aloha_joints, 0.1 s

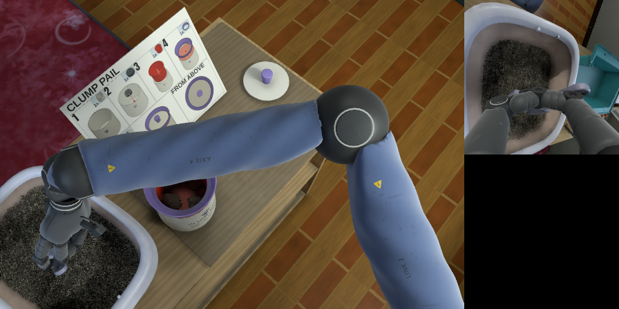R joints 120 16 -115 86 -47 44 64, 815 130 213, -14 43 -89, -32 83 45, 0, tips 0 -1 164, 15 -26 118, -15 33 179. Torso joints 531. Base. Camera 444 -28 1173, 30 -26 -92, -65 -76 0
[2.094, 0.276, -2.012, 1.503, -0.826, 0.764, 1.118, 0.00, 0.000, -0.001, 0.164, 0.015, -0.026, 0.118, -0.015, 0.033, 0.179, 0.531, 0.000, 0.000, 0.000]

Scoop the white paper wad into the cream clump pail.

[2.074, 0.288, -2.026, 1.561, -0.789, 0.652, 1.123, 0.00, 0.000, 0.003, 0.162, 0.015, -0.025, 0.118, -0.015, 0.018, 0.174, 0.531, 0.000, 0.000, 0.000]
